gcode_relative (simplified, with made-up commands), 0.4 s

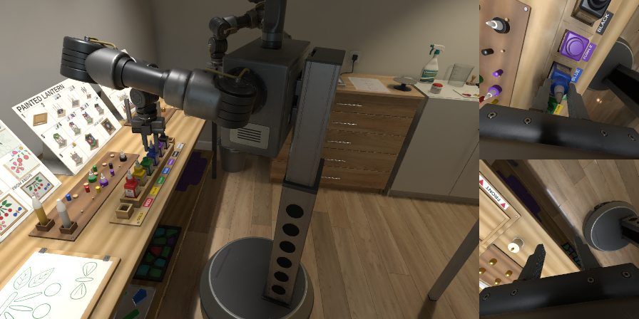R 416 -443 174, 0 0 -100, -98 18 0, 50. L 447 100 100, 0 0 -100, -92 -39 0, 27. Base. Camera -164 882 668, 26 -80 -54, -94 -34 5

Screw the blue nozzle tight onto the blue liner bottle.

T2 G91 G1 X-0.1 Y-0.7 Z-0.4 A0.1 B0.1 C-47.4 S15.1
